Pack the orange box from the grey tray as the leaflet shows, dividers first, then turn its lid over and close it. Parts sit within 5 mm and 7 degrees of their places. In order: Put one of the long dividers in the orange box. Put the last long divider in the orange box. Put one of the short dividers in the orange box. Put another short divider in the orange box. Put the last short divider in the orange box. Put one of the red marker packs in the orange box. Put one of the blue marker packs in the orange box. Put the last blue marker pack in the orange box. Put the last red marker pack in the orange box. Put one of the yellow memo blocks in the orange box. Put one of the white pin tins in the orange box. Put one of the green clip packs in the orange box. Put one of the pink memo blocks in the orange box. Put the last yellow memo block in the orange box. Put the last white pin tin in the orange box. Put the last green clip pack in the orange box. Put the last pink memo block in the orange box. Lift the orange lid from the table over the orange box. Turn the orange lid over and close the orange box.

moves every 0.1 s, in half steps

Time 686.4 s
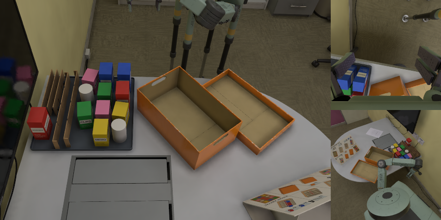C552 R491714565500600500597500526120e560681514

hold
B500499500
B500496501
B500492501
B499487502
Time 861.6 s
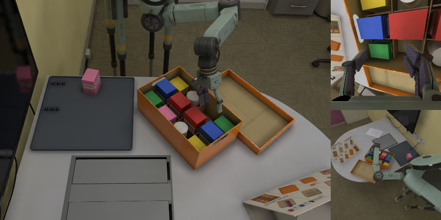C552 R564730436522593470449538577080e585690536

R390502545511518504500
R388502545511518504500
R390502545511518504500
R390502545511520504500
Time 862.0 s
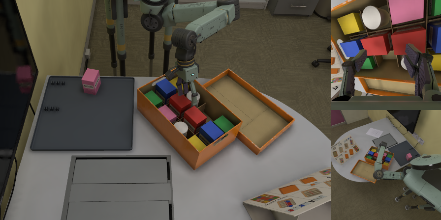C552 R539730446517595474460531586080e583686534

R390504545511520504500
R391502546511518504500
R390502545511518504500
R390502545511518504500
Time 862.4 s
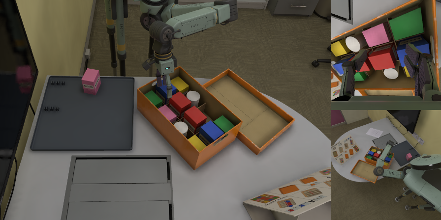C552 R516731456512597479472524593080e579683527

R390502545509518504500e472508440
R389502547509520504500e467522427
R390502545511520504500e461512428
R394502543510518502500e451492435
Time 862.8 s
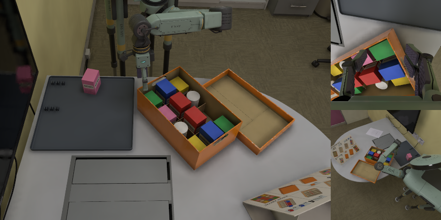C552 R493731465508598484484517597080e572684514

R394502543508518503500
R391502546509518504500
R393502545511518504500e431502430
R390502545511520504500e422518421
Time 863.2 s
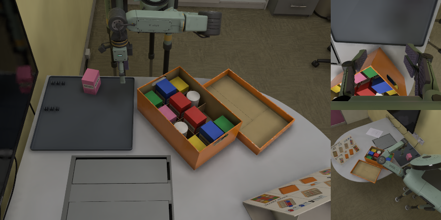C552 R474731474505599489495512599080e559682500

R390502545511520504500e416514428
R390500545509518504500
R395500545509518504500
R393502545509518504500e403498455
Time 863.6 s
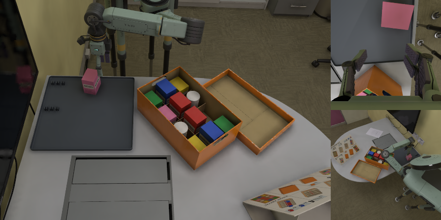C552 R451731483502600495509505600080e540682488

R398506543508518503500e399526448
R424520532506514504500e424542456
R455534518504508503500
R483528506
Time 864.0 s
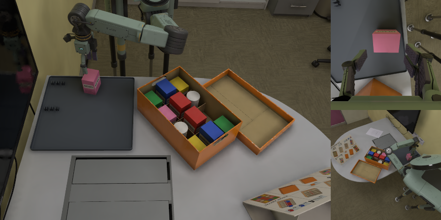C552 R435736490500600500519500598080e524687479

hold
hold
hold
R500526500500500500510
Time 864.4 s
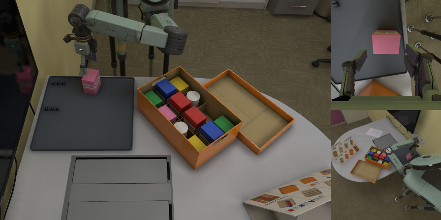C552 R435737490500600499519501598080e524688479

R498552501
R500566500
R500562500
R500554500
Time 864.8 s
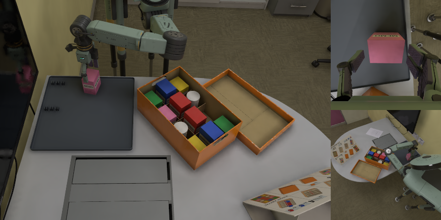C552 R435750490500600500519500598090e524693477

R500542500
R500524500
hold
hold
hold
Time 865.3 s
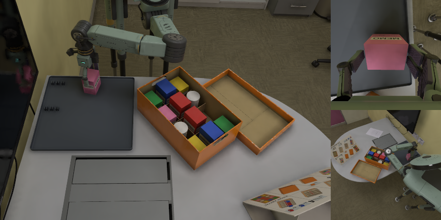C552 R435754490500600500519500598090e524695477

R500500500500500500482
hold
hold
hold
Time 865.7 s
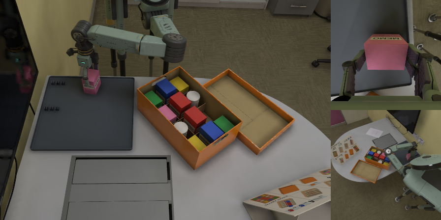C552 R435754490500600500519500598076e524695477

hold
hold
hold
R500500500500500500495
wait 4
R500472500
R500442500
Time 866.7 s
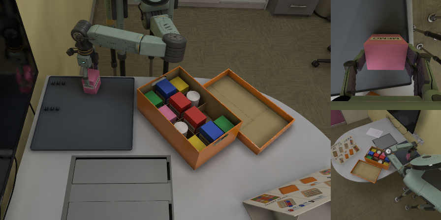C552 R435754490500600500519500598076e524695477

R500418500
R500410500
R502408499
R508406498500498500500
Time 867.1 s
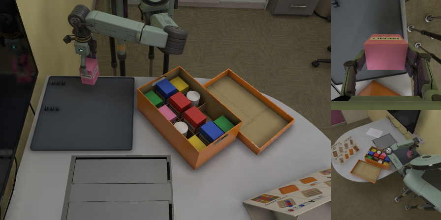C552 R435735490500600500519500598076e524687480

R525412492500496500500
R544420485500492500500
R569440476500486500500
R590462470500482500500
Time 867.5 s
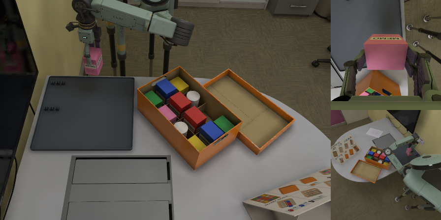C552 R443718487500600500513501599076e531681484

R602484466500480500500
R605494464501480497500e588526532
R604498465501480497500
R604500465499480498500
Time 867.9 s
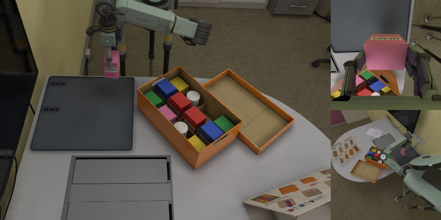C552 R465716480500600500499500600076e549685491

R608500465499480498500e585496567
R604500467499480498500e576492571
R604498465499480498500e568500567
R604498463500480500500e560492573
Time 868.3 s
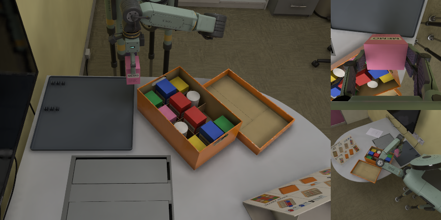C552 R487716473500600499484501599076e566686505

R607498464500480500500e555492573
R604498467499480498500
R605498464499480498500
R605498464499480498500e530490559
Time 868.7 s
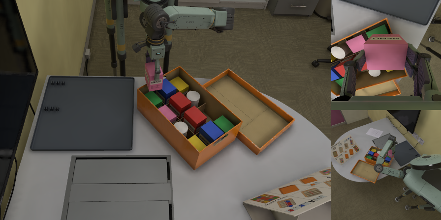C552 R509716465500600499470501595076e576687517

R606498466499478498500e525482562
R604498467499478498500e521496545
R603498464497480499500e518510531
R604500463499480498500
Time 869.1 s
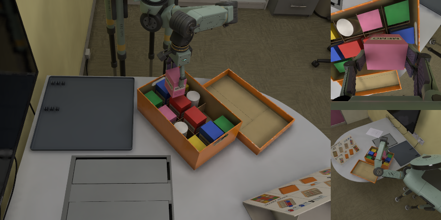C552 R531716458500600499456501590076e580686527

R607498464499480498500
R605498464500480500500
R604498465497480499500
R596498469499480498500
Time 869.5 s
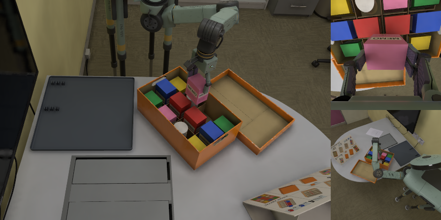C552 R553716451500600499443501582076e582688530

R579498474499484498500
R553498480499490498500
R524498490
R507496496499498498500
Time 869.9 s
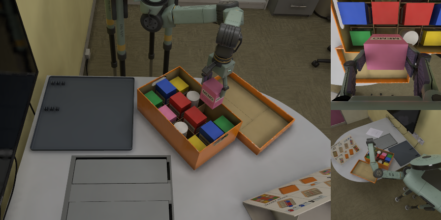C552 R565716447501600499437501577076e582688530

hold
hold
hold
hold
R499528498e503494510
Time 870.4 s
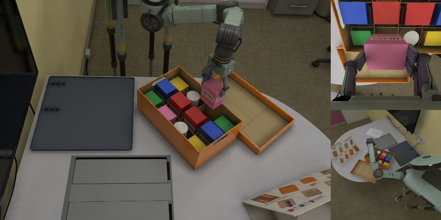C552 R565716447501600499436502577076e582688530

R501558497501500502500e508504516
R502582499e514522513
R502590499502500504500
R500590500
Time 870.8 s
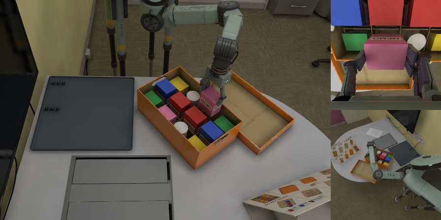C552 R566731446500600500436501577076e585692532

R500590500
R500586500
R500576500
R498558501
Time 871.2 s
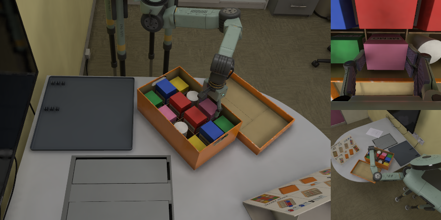C552 R566749446500600500436500577076e588701533

R500536500
R500516500
hold
hold
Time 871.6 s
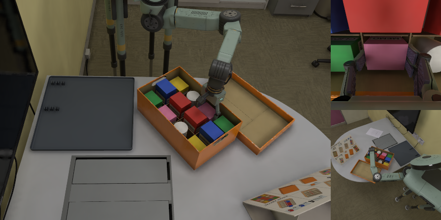C552 R565754446500600500436500577076e588703534

R501500502500500500510
R501500502500500500505
hold
hold
